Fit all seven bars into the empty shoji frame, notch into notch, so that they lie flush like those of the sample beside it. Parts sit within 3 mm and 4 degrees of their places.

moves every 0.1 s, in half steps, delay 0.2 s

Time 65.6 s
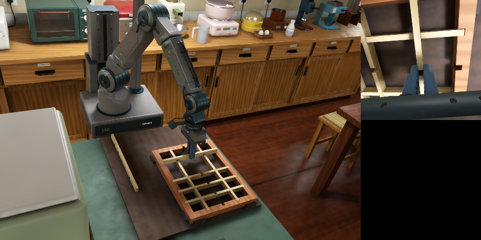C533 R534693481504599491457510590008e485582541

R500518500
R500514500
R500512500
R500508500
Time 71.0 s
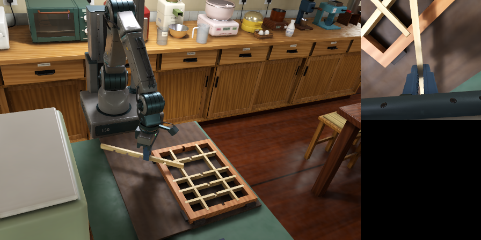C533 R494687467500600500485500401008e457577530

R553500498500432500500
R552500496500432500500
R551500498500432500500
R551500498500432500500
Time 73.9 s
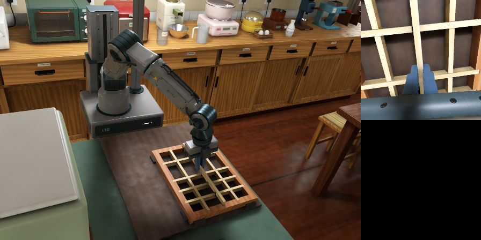C533 R542692466510599505590489543008e466598504

R500514500490500519500
R502520500491500514500
R502520500495500505500
R500514500
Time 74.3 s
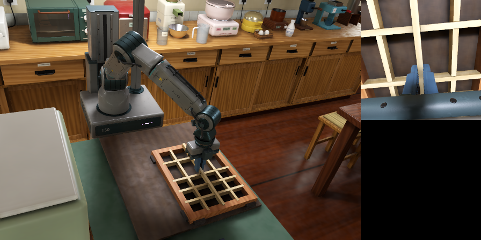C533 R541693466502600503590497544008e470599505

R498514500
hold
hold
R498504500502500501516
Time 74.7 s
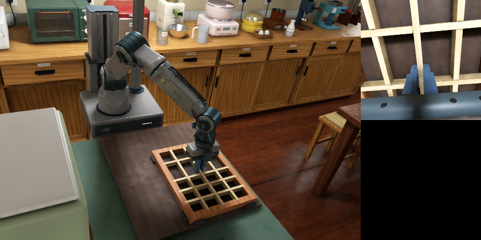C533 R542696466501600499590500544008e472599505

R498498500
R500476500
R499448502
R492426510
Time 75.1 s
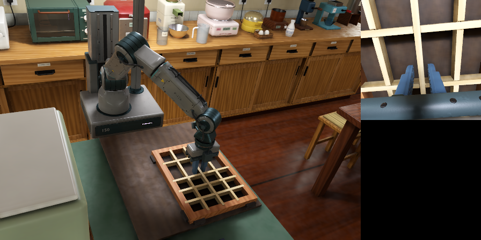C533 R541696466500600500590500544024e471600505

R482414521500500500536
R466410539
R451414555
R441422563
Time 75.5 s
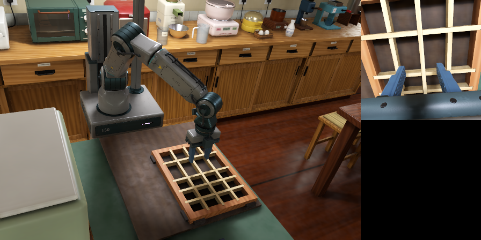C533 R539680469500600500590500544060e468593510

R441434563
R454454550502500501500
R469472534
R485488516
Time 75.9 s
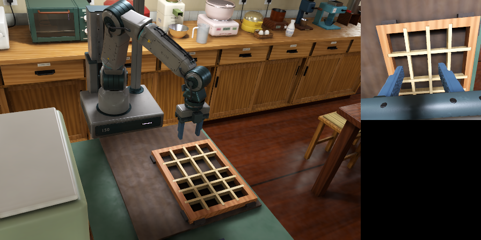C533 R529666480500600500590500544060e458580525

hold
hold
hold
hold
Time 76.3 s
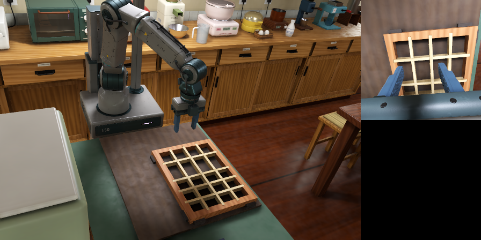C533 R524663484500600501590500544060e455577531

hold
hold
hold
hold
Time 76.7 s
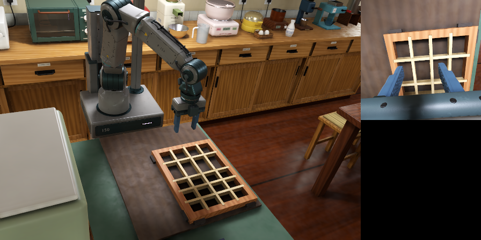C533 R524663484500600501590500544060e455577531

hold
hold
hold
hold
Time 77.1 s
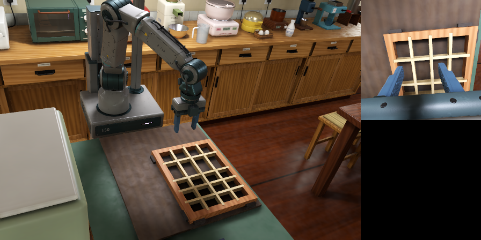C533 R524663484500600501590500544060e455577530

done
